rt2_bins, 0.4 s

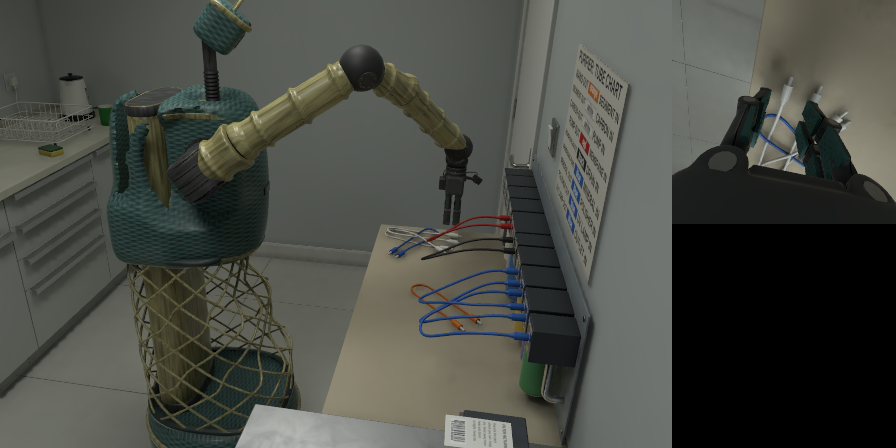R 773 136 905, -1 -1 -100, -4 -100 1, 44. Base. Camera 673 -1686 1688, -14 90 -41, 99 15 0

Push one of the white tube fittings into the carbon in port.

0 124 128 100 129 135 123 191 128 128 128
